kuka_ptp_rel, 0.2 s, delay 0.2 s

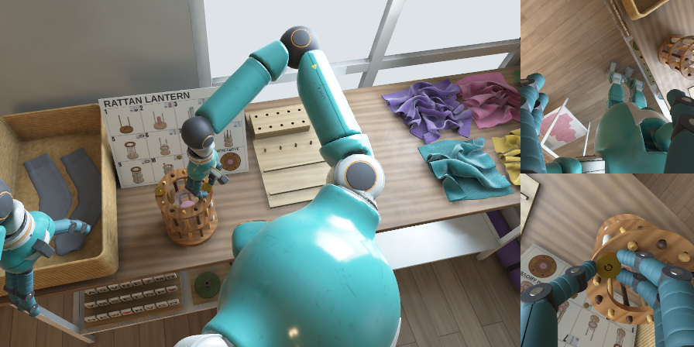R joints 114 58 -92 122 103 -73 -5, 363 -99 223, 0 0 -100, 1 100 0, 19, tips 0 -19 145, 12 18 147, -12 17 146. L joints 128 87 -70 107 -51 115 -15, 327 274 496, 0 -1 -100, 27 -96 1, 126, tips 0 75 145, 12 -74 147, -12 -74 147. Torso joints 472. Base. Camera -57 244 1162, 30 -42 -85, -78 -63 4

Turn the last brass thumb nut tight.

R: PTP_REL {A1 1.60, A2 -0.03, A3 -1.96, A4 0.09, A5 0.75, A6 1.36, A7 22.68}
R: GRIP(4.2)
R: SET_thumb({thumb_x 0.0, thumb_y 1.4, thumb_z -0.3})
R: SET_index({index_x 0.0, index_y -0.9, index_z 0.0})
R: SET_middle({middle_x 0.0, middle_y -2.1, middle_z -1.1})
